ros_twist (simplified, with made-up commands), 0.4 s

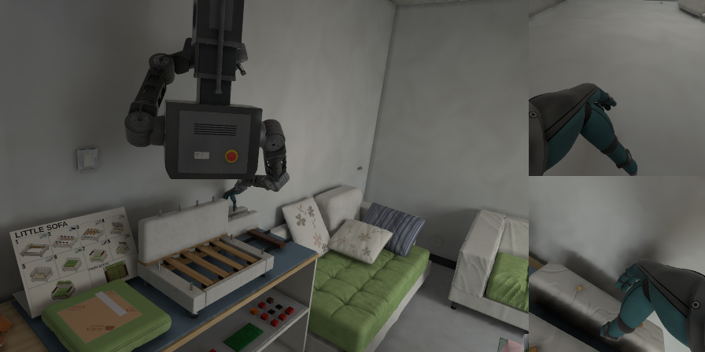R 641 -235 145, -1 0 -100, 83 56 -1, 72, tips 15 3 125, 21 90 126, 4 90 125, -12 91 122. L 530 -138 911, 67 51 -54, -71 65 -27, 96, tips 15 12 123, 21 -106 124, 4 -106 125, -13 -107 122. Base. Camera -1274 211 864, 92 -31 -25, -30 -95 9

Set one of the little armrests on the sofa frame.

right_twist: {linear: {x: -0.001, y: -0.004, z: -0.095}, angular: {x: 0.00, y: 0.00, z: 0.00}}
right_gripper: {position: 0.072}
right_thumb: {thumb_x: 0.000, thumb_y: 0.000, thumb_z: 0.000}
right_index: {index_x: 0.000, index_y: 0.000, index_z: 0.000}
right_middle: {middle_x: 0.000, middle_y: 0.000, middle_z: 0.000}
right_ring: {ring_x: 0.000, ring_y: 0.000, ring_z: 0.000}
left_twist: {linear: {x: 0.000, y: 0.000, z: 0.000}, angular: {x: 0.00, y: 0.00, z: 0.00}}
left_gripper: {position: 0.096}
left_thumb: {thumb_x: 0.000, thumb_y: 0.000, thumb_z: 0.000}
left_index: {index_x: 0.000, index_y: 0.000, index_z: 0.000}
left_middle: {middle_x: 0.000, middle_y: 0.000, middle_z: 0.000}
left_ring: {ring_x: 0.000, ring_y: 0.000, ring_z: 0.000}
cmd_vel: {linear: {x: 0.000, y: 0.000}, angular: {z: 0.000}}
